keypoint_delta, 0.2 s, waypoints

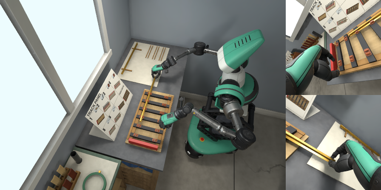R 100 1193 1090, -8 99 -6, -96 -6 26, 0, tips 16 38 124, 17 55 125, 7 45 63, -10 43 56, -22 42 51. L 139 1095 573, -7 98 -19, 100 7 -3, 18, tips 14 -24 125, 15 -70 126, 7 -43 74, -10 -40 66, -21 -39 59. Base. Camera 2046, 0 80 60, 100 0 0

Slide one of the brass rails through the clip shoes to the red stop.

R495500481498499493498499493t501512495i501488495m500500500r500500500l500500500 L500500500496500500505500499t500501499i500500500m500500500r500500500l500500499 B500500500
